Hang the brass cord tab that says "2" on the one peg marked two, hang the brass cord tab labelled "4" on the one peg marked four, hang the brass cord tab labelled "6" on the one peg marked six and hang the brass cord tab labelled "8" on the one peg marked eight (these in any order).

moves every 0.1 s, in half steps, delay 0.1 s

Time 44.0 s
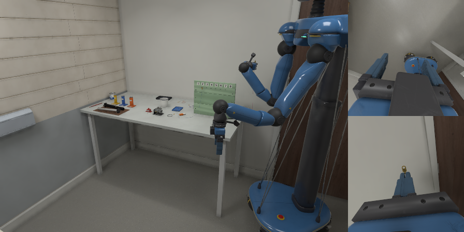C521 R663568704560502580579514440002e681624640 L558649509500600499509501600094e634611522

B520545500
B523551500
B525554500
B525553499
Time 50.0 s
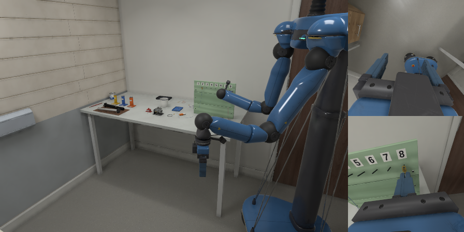C521 R613623689545523586589500454002e655624599 L532650465500600500510500600094e608611478

R506506515
R506504513
R505502509
hold
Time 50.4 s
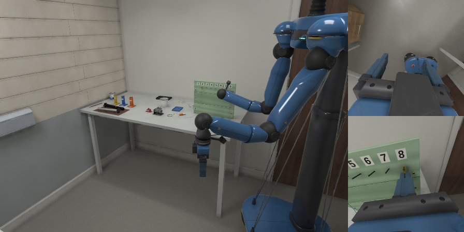C521 R614624692545523586589500454002e655624600 L532650465500600500510500600094e608611478

R502500502
hold
hold
hold
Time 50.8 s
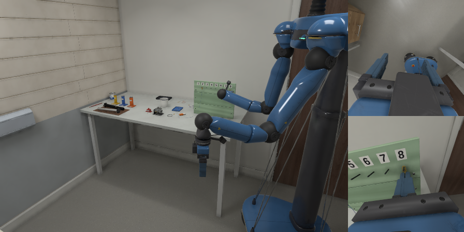C521 R615624692545523586589500454002e655624600 L532650465500600500510500600094e608611478

hold
hold
hold
hold
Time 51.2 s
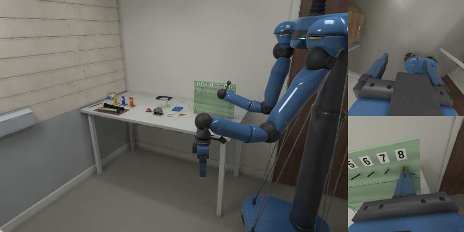C521 R615624692545523586589500454002e655624600 L532650465500600500510500600094e608611478

R500500500500500500514
hold
hold
R500498500
